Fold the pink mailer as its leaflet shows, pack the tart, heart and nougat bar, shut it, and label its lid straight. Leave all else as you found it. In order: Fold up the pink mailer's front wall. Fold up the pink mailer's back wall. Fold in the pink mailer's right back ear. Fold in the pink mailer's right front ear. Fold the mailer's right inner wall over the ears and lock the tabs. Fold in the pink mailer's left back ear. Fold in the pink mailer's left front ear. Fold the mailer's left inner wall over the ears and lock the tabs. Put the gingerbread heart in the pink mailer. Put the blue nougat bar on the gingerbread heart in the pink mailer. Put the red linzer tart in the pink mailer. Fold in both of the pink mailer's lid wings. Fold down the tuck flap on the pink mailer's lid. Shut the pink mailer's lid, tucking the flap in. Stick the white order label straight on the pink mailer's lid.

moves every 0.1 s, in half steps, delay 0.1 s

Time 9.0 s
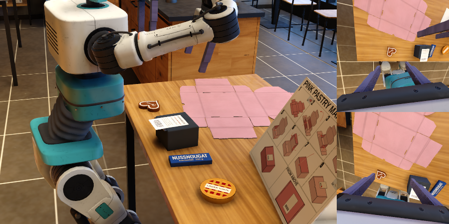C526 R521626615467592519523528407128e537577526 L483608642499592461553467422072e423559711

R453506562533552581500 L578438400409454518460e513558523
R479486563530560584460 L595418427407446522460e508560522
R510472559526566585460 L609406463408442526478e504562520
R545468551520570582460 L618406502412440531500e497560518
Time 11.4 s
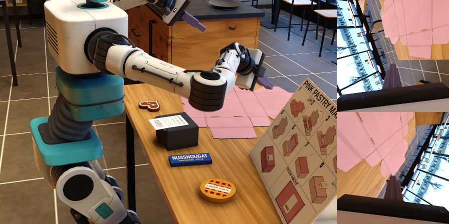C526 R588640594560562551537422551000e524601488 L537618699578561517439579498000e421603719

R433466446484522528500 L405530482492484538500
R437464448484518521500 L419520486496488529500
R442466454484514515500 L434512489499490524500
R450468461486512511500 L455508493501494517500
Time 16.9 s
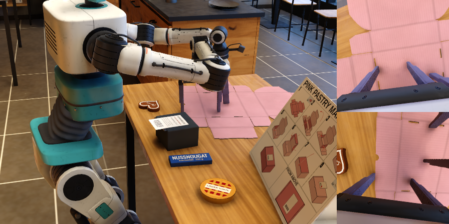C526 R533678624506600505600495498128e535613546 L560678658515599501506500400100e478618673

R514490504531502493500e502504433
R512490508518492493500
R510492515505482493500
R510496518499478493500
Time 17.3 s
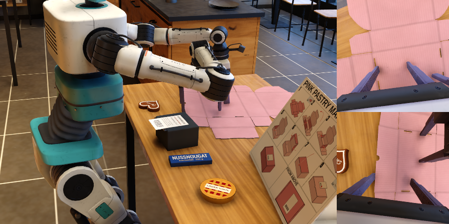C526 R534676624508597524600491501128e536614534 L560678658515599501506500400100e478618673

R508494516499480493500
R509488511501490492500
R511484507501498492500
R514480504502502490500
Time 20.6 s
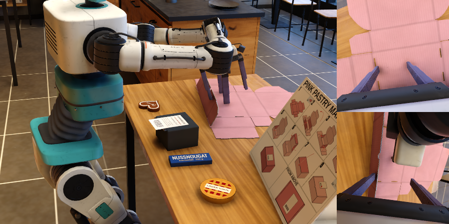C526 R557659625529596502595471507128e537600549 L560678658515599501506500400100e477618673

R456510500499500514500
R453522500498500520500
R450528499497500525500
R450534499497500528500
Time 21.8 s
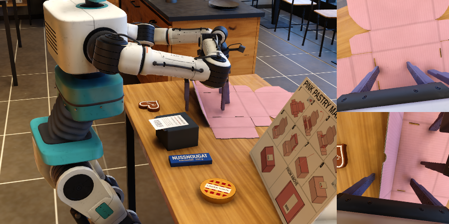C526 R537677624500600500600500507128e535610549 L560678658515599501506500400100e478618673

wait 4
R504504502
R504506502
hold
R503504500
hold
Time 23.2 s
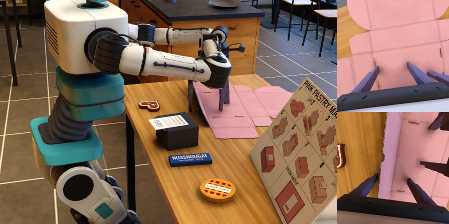C526 R538677624500600500600500507096e535611549 L560678658514599501506500400100e477618674

R499500498502500499460 L478460521489472512469
R502502499500500500460 L465480533484458521500
R501502502500500500460 L456488538479446525500
R498502501500500500475 L454488538477440526500
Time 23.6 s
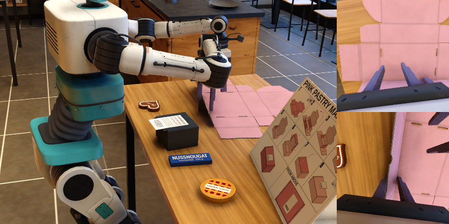C526 R538677624500600500600500507025e535611549 L555669662506600496527494404060e477613677

L455490540479438528500
R496504498500498503500 L456490538479438528500
R488504495500490503500 L457492535477440529500
R478504489500480500500 L458492537477440529500
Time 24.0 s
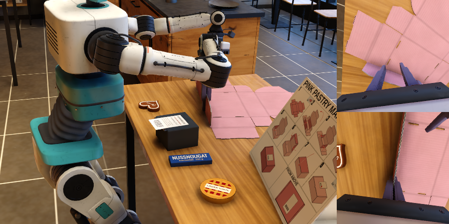C526 R537677624500600500600500507003e535610549 L545666671492597477570489429050e476611681

R473504486500474500500 L458490537479438528500
R472504484501472502500 L458490537477438526500
R470504486500472503500 L456492538477440526500
R470504486500472503500 L456492538479440528500
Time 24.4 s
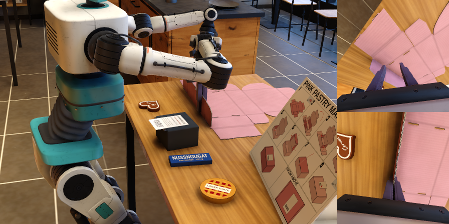C526 R532677621501600500597499525003e536611546 L535664679488589455596498471050e472611687

R470504486500472500500 L455490540479440528500
R470504486500472500500 L455490540476438527500e441528551
R473504486500474503500 L463494540473438527500
R476504486500478503500 L472498538473440527500
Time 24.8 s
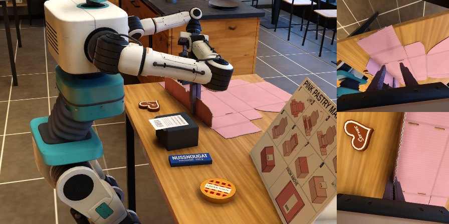C526 R526677618501600501590499545003e536611544 L525662688497577436597518517050e461616697

R485504491498486501500 L484502534470442527500
L492506535469442525500
L498508533469442525500
L501510530468442524500
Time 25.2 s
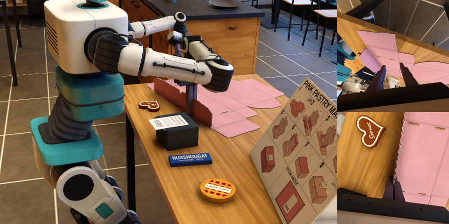C526 R523677617501600500584499554003e536611543 L521662696515562423575544550050e451621702

L503510529468442524500
L504508530466442525500
L504508530466442525500
L503510529469444523500
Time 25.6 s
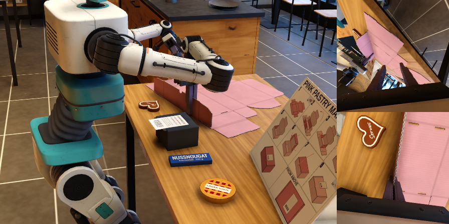C526 R523677617501600500584499554003e536611543 L522664704544546423532572561050e436633704

L503508526474452519500
L501506520480466514500
L500504510488482507500
hold
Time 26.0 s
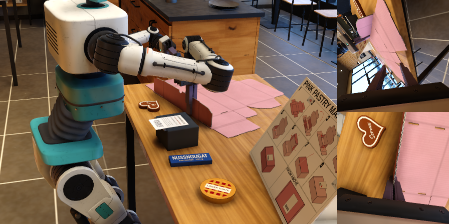C526 R523677617501600500584499554003e536611543 L522665709561540431505584553050e427639702

hold
L502500499
hold
hold
R499498498504500505500 L508506494
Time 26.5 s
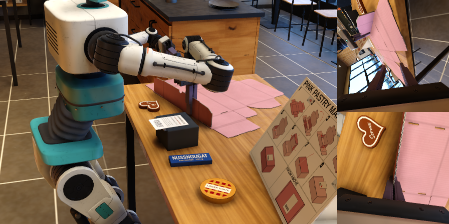C526 R523677617501600500584499554003e536611543 L522665709562539432503585552050e427640702

R499494498508500506500 L514512486
R500490500509500505500 L522516479
R501490502507500505500 L524518478
R501494502505500503500 L520516481
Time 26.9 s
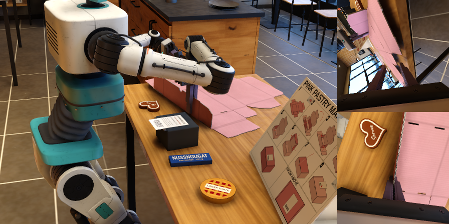C526 R523675616498600505584500554003e536611540 L526668706562539432503585552050e428641701

L517512483
R500500500501500502500 L519506479
L524502470
L529502463
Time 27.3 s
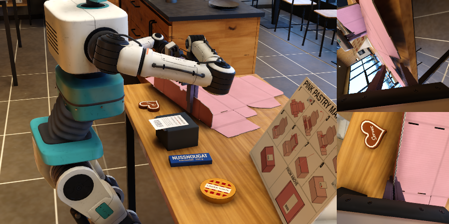C526 R523675616497600506584500554003e536611538 L530670701562539432503585552050e431643699

L532500461e508506491
L536500455
L538500451
L539500447
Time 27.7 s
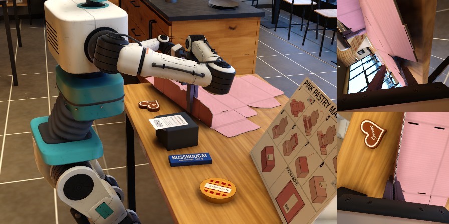C526 R523675616497600506584500554003e536611538 L538670692562539432503585552050e433644696

L541500449
R498506501497498500500 L534498457
R498510501492498496500 L526498468
R497512503491498495500 L513500481
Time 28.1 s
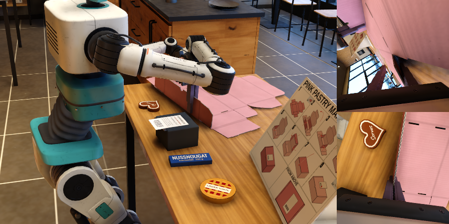C526 R523676616497600504585500553003e536611539 L546670681562539432503585552051e437646692

R498510501493496495500
R497506500496496498500
hold
hold
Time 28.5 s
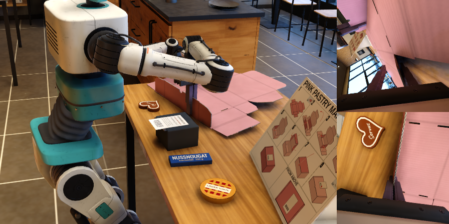C526 R523677617501600500585499553003e536611542 L547670680562539432503585552051e438647691

R500500500500500500500
hold
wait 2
R500500500500498500540
R500500500500498500540
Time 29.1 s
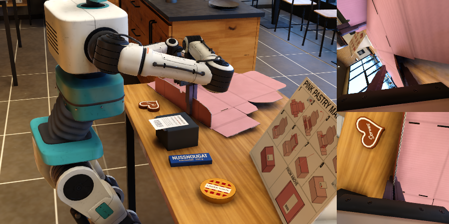C526 R523677617500600501585499552003e536611542 L547670680562539432503585552050e438647691

R500502500499500498540
R500502500497500500540
R500500500498500501540
R500500500500500500540
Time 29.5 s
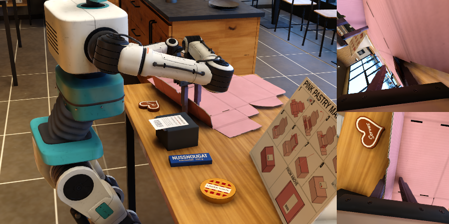C526 R523677617501600500585499552043e536611543 L547670680562539432503585552050e438647691

R502500499500500500540
R502500499500500500540
R501500502500500500540
R501500502500500500521
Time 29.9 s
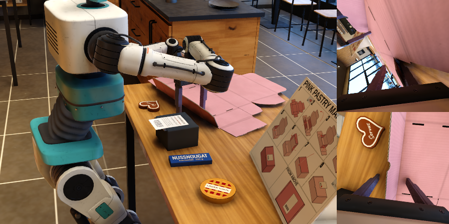C526 R523677616501600500585499552107e536611542 L547670680562539432503585552050e438647691

hold
R500502500
hold
hold
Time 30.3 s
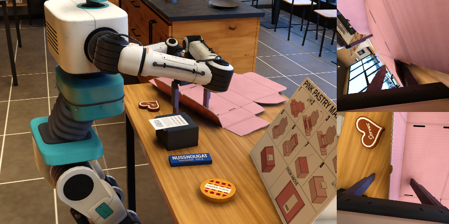C526 R523677617501600500585499552128e536611543 L547670680562539432503585552050e438647691

R497498505500498500500
R494490521500496503500
R492482538498496504500
R490480547497500503500
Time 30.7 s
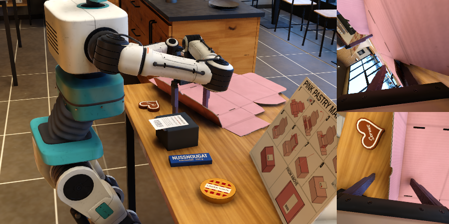C526 R522676619500600500585500553128e536611545 L547670680562539432503585552050e438647691

R486482555497500503500
R483488568500500503500
R480496570500500503500
R481504565500500503500
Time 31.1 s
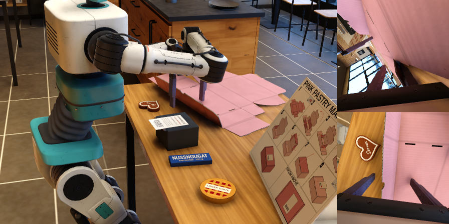C526 R519672631497600498584503554128e533609558 L547670680562539432503585552050e438647691

R484512550498500501500
R490524526
R498534510 L497496497503502497500
R500536503 L492486491511508491500
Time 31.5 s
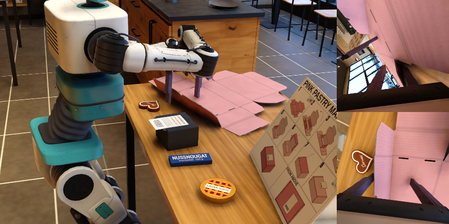C526 R516675642496600496584505553128e527610570 L547670680562539432503585552050e438647691

R498534501501500502500 L484476487519516482500
L478474482530526473500
R499528498 L474476477537534467500
L468482477539540463500
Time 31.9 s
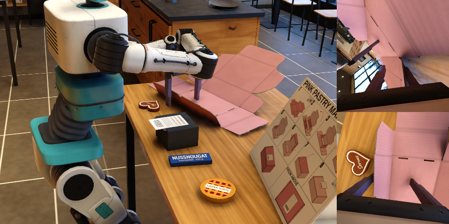C526 R516677642499600499585501553126e527611569 L544668678560542432519575563053e436647692

L465486477539542463500
L465494479538542464500
L466500481536544462500
L468510480535544461500
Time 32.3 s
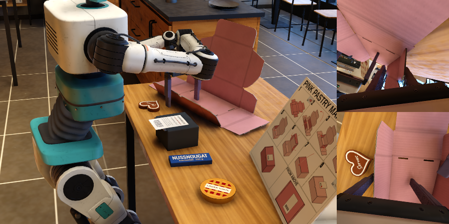C526 R516678643500600500585500553126e528612569 L537667674552549430556542571052e433647694

L472516484532540463500
L476522483524532473500
L483524486513522484500
L486522486503512495500
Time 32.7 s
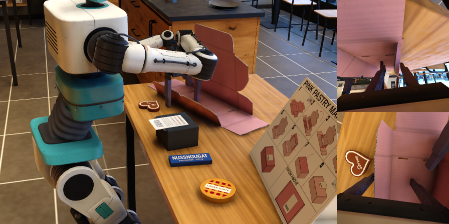C526 R516678643499600499585501553127e527612569 L532669673548553430580506559052e431647694

hold
hold
L523520502499502506460
L552520517501498504460
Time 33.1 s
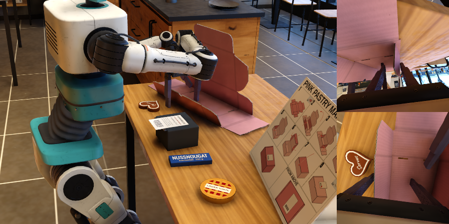C526 R516678643499600499585501553127e527612569 L532669673549552430582499557052e430648694

L547508516501496502460
L518502506500498500460
L504500502498500501460
R500514497 L500504500498500501466
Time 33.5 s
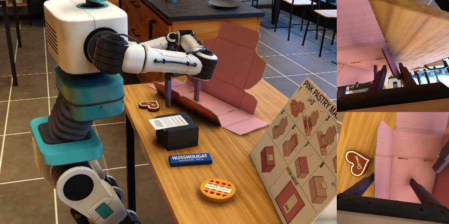C526 R516678643499600499585501553127e527612569 L540671675550553432581499559034e437645693

R500498497
R503478495e504482502
R509452485 L499502498501500502500
R514436473
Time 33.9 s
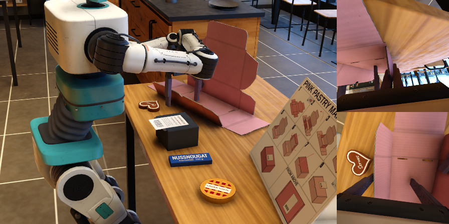C526 R516676642497600498584504553128e528610569 L540672675550552431581500559003e437646693

R519428464
R525426458
R522438464
R514456476
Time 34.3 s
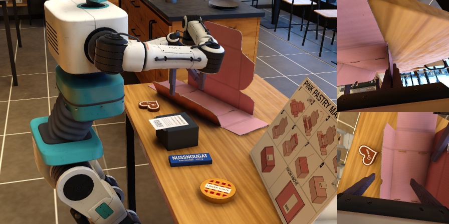C526 R521661635496600498584504553128e532603563 L540672675550552431581501559002e437646693

R508478488
hold
hold
hold
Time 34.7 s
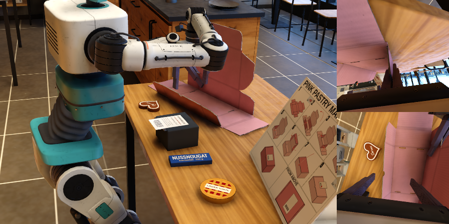C526 R523655632496600497584505553128e534601560 L540672675550552431581501559002e437646693

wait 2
R499500498
hold
R499498498
hold
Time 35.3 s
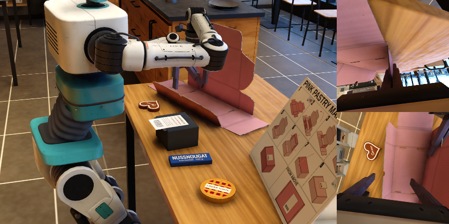C526 R522655631496600497584505553128e534601560 L540672675550552431581501559002e437646693

hold
hold
R519498485501500502460 L500500500
R540496467503498500460 L500498500500502500500
R561492448506496501460 L505498493500516500500
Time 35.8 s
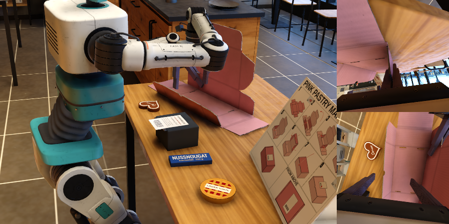C526 R524654630495600498584505554128e534601558 L540672675550552431581501559002e437646693

R576490435506496501460e518496418 L510500490502528499500
R585490428506496501460e514492413 L511504491502526499500
R585490428506496501460e508496418 L506506495500518500500
R587490429507496502460e503498425 L502506496502510499500
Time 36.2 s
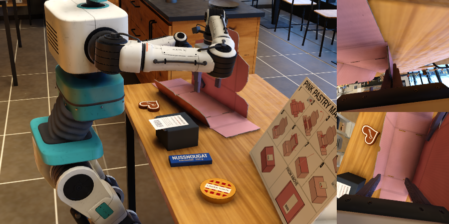C526 R540652616495600502583503556084e538600542 L541672673538552424589501545002e447639693

R589496432510496502460e501498435
R593510450512498505460
R597526467518498509477
R594542488523498515500 L500506500500500500500
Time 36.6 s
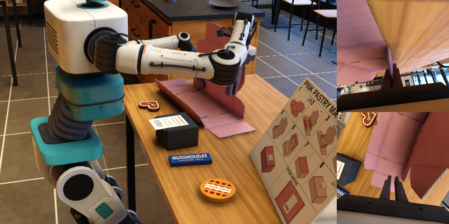C526 R560652602492599510581501559002e538600528 L541672673535552422591501541002e450637692

R586552507527500517500
R570554515530508517500
R548550515530516517500
R524542514532522517500
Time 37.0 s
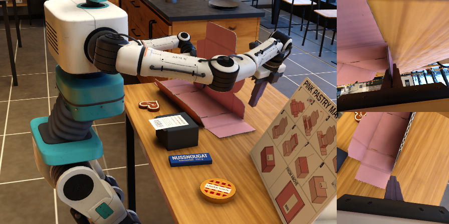C526 R579662602479593529582500557000e538606531 L541672673535552422591501541002e450637692

R505534519531526516500
R492532528522520511500
R479530543509510505500
R475526549504504502500
